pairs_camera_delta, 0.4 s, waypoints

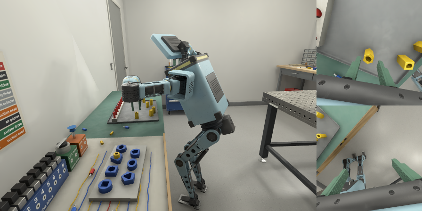R 185 -382 1669, 4 94 33, 49 -30 82, 110. L -165 26 1296, 4 95 32, 96 -12 26, 41. Base. Camera 528, -4 -94 -33

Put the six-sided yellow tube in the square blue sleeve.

R: position x=+0 y=+0 z=+0 | L: position x=-1 y=+27 z=+6 rotation rx=+0.1 ry=+0.0 rz=+0.0 | base forward=+0 left=+0 turn_left=+0.0
